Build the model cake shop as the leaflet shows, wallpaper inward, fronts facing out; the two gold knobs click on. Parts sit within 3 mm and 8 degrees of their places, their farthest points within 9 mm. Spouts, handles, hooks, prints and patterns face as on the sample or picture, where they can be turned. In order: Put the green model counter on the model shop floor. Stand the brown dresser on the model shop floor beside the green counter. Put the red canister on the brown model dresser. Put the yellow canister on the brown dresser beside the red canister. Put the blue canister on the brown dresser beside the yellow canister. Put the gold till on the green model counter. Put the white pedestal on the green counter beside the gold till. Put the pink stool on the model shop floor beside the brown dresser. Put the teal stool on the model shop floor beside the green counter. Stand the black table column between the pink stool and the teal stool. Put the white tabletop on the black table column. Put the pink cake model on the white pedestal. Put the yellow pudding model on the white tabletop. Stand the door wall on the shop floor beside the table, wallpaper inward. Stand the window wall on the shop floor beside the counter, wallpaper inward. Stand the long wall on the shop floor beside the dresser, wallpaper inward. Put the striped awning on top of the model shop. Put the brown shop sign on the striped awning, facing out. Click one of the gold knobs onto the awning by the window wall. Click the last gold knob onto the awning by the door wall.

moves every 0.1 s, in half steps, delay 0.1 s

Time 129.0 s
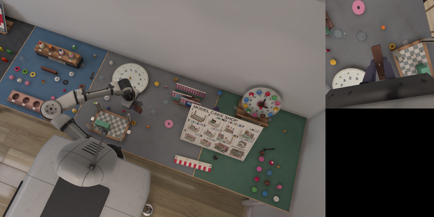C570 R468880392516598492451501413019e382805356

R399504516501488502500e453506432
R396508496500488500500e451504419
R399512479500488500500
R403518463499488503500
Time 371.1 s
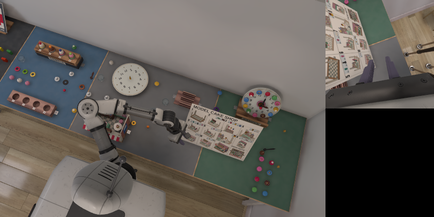C570 R541862337541588478454500411031e428795356

B510454501
B510454500
B510455500
B510456500
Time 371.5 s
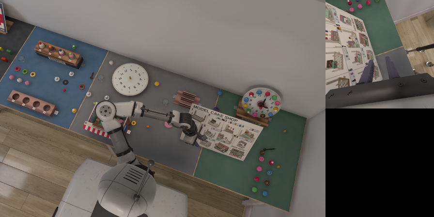C570 R560862335541588478454500411031e448795354

B509457501
B509458501
B508460501
B508462500
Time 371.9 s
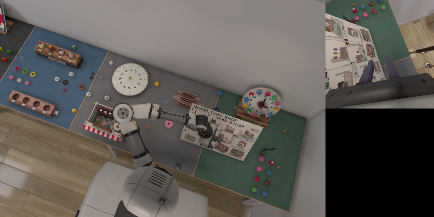C570 R578862333541588478455500411031e466795352

B508465500
B507468500
B506471500
B506474500
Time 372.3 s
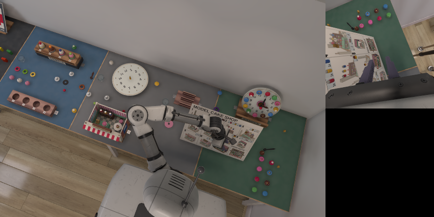C570 R594862331541588478455499411031e481795350

B505478501
B504481501
B503485500
B502489500
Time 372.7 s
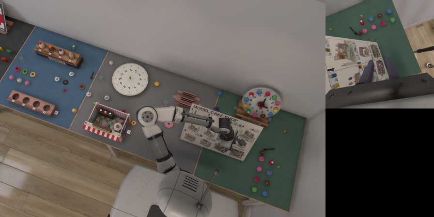C570 R603862330541588478455499411031e491795348

B501494500
hold
hold
hold
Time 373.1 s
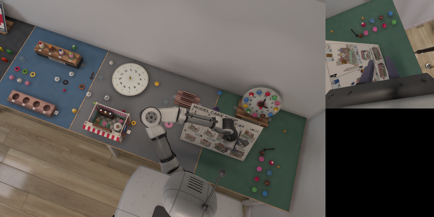C570 R607862330541588479455500411031e494795348

hold
R504502498
R518508496
R534516493501502502500
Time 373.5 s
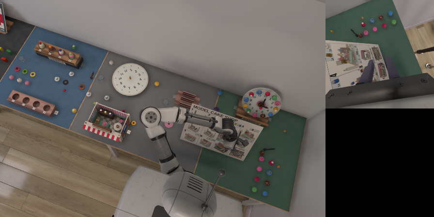C570 R607862329542588478455500411031e494795348

R554526489502504504500
R570534484502504504500
R581540481502504504500e607492528
R589542477504504505500
